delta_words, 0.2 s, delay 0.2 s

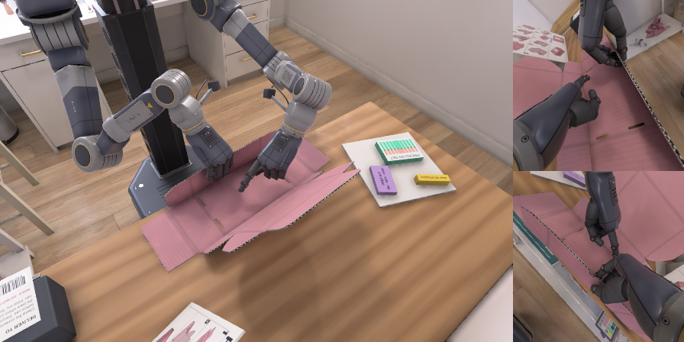R -85 594 494, -6 99 8, 79 10 -60, 0, tips 18 42 124, 23 55 125, 2 50 125, -13 47 121, -28 50 109. L 51 608 487, 2 100 1, 67 -3 74, 0, tips 30 -83 88, 27 -143 97, 5 -40 64, -10 -38 58, -22 -38 55. Base. Camera 639, 2 77 63, 100 -2 0

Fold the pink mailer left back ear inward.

R right 1 down 6 near 2 tipaway 3 tipleft 2t498532482i497484493m503488494r501498499l500500500 L right 0 tipaway 0t500500500i500500500m500500500l501500500 B500500500
